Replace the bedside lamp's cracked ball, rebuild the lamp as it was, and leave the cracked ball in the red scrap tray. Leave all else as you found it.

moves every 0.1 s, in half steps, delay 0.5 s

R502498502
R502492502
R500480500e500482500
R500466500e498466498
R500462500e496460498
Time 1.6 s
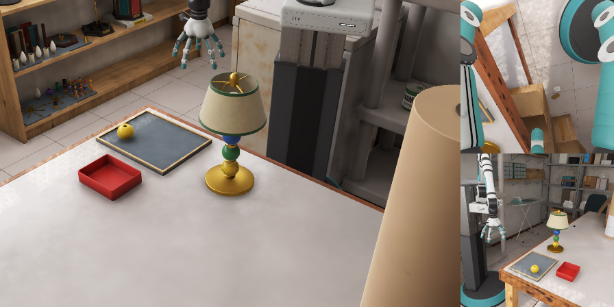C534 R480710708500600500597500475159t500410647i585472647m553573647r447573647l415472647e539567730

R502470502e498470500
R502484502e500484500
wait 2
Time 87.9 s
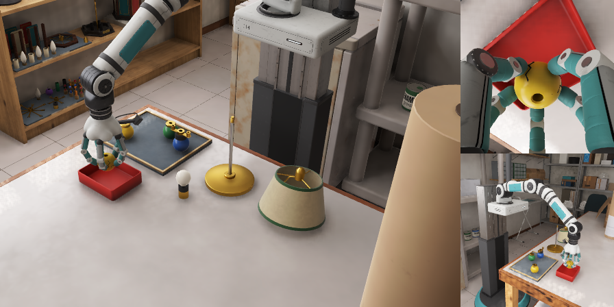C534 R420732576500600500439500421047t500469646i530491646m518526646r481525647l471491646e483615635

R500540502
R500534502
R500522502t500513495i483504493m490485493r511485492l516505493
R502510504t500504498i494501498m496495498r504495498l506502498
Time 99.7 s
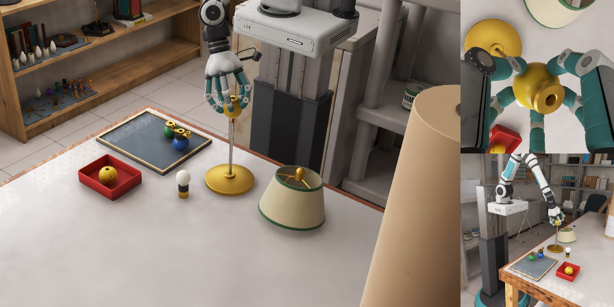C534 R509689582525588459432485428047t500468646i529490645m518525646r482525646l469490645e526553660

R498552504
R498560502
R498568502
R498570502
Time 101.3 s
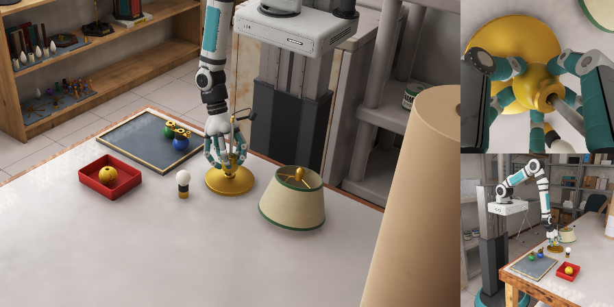C534 R509737582525588459432486428047t500468646i529490645m518525646r482525646l469490645e508585631

Rt500498500i502499500m501502500r498502500l498499500
Rt500497500i503499500m502503500r498503500l496499500
Rt500497500i502499499
Ri502500500m501503500r499502500l499500500
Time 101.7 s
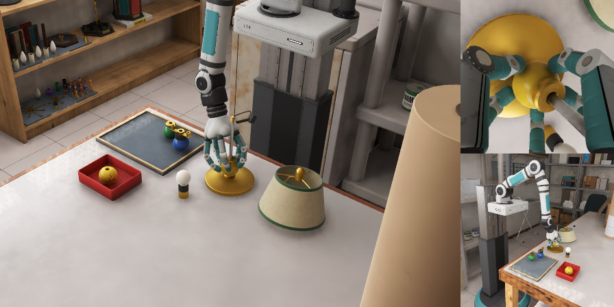C534 R509738582525588459432485428051t500466646i532489646m520526646r481527646l467489646e507585631

Rt500499500i502500500m501502500r499502500l499500500
Rm501502500
Rr499501500
Rt500499500i501499500
Ri501499501l499500501
R500496504
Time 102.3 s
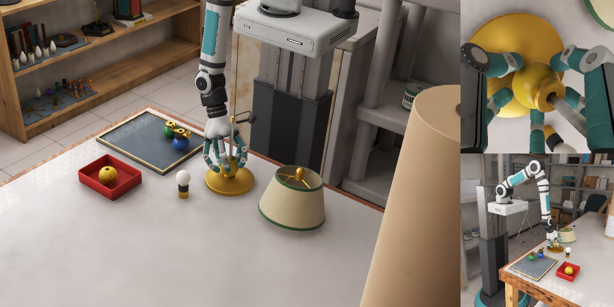C534 R509738582525588459432485428060t500462646i536489646m522530646r478531646l464488646e507585631

R495478513
R488460521t500499500i501500500m501501500r499501500l499500500
R483448528
R480446534
R469448548
R459452561500502500500
R452452572
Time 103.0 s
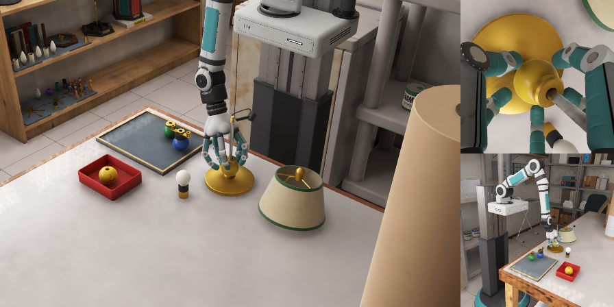C534 R508734584525588459432485428062t500461646i537488647m523531646r477531646l462488647e508581634

R446452577500502500500
R445454579500504500500
R445456581
R443456581500502500500
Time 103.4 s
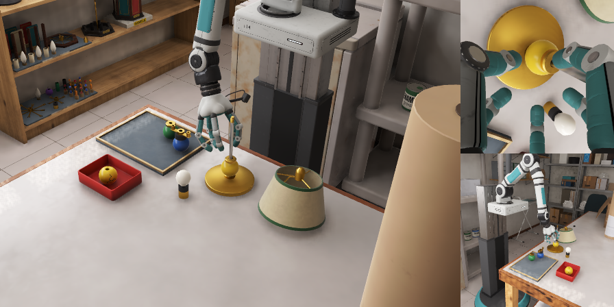C534 R501722594524588458431485429064t500460646i538488647m523532646r477532646l462488647e506571645

R443458581
R441462579502502500500
R441464579502504500500
R439468581
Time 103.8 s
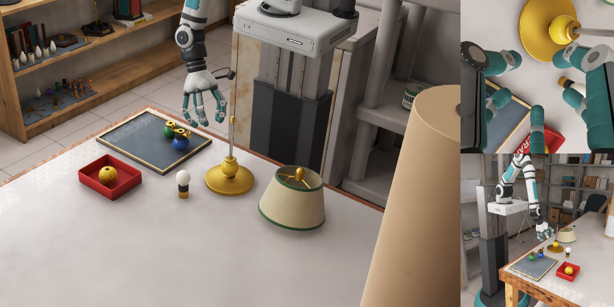C534 R489712611523587457430485430064t500460646i538488647m523532646r477532646l462488647e504563661

R437472584500502500500
R437482582500502500500
R436496578
R443520565502502500500
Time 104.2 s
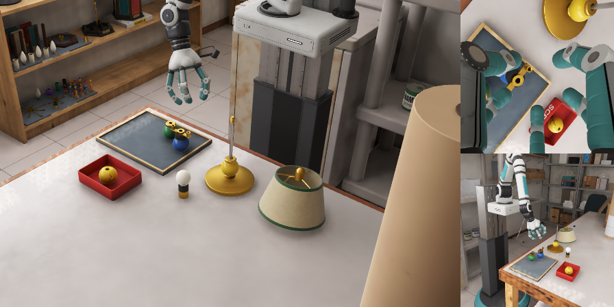C534 R476704628523587457428485432064t500460646i538488647m523532646r477532646l462488647e503558674

R457542545502504500500
R474570515
R491590491500502502500
R505594475500504502500
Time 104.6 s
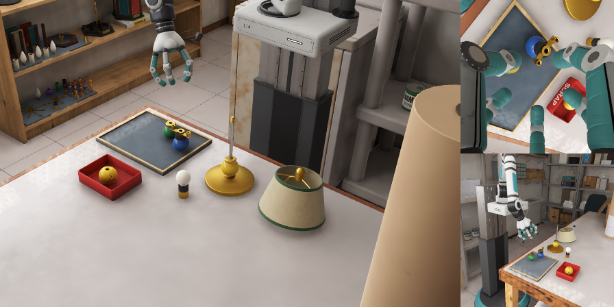C534 R462700646522587456427485433064t500460646i538488647m523532646r477532646l462488647e500558684

R513586468
R515566470
R512544481500502502500
R507520491
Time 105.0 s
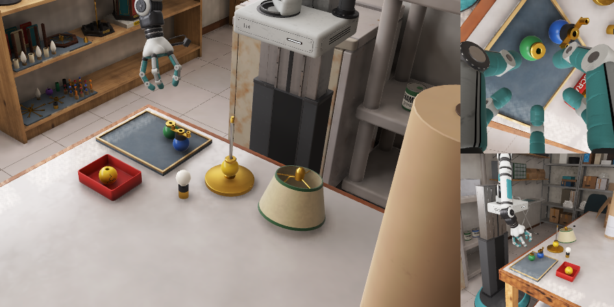C534 R455714651522587456426485434064t500460646i538488647m523532646r477532646l462488647e486569685

hold
hold
hold
hold
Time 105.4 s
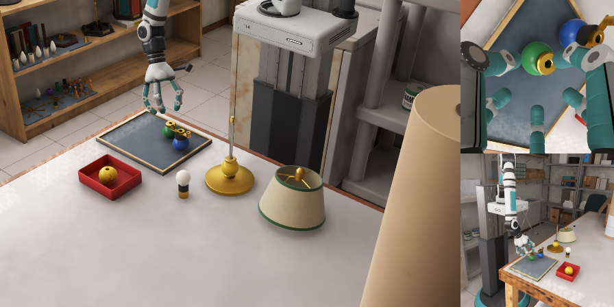C534 R457730644521587456425485435064t500460646i538488647m523532646r477532646l462488647e478579679

R504498500
R504498498
R504498500
hold
hold
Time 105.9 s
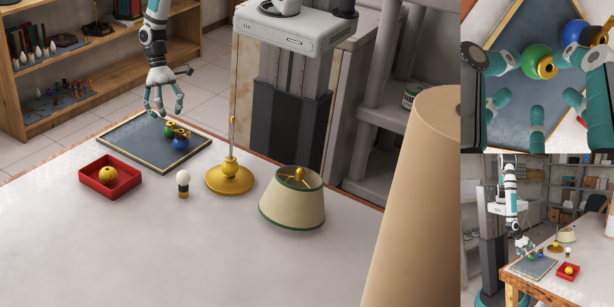C534 R457731644520588456425485436064t500460646i538488647m523532646r477532646l462488647e478580679

hold
R506512495
R509526487
R510538481
R512542479
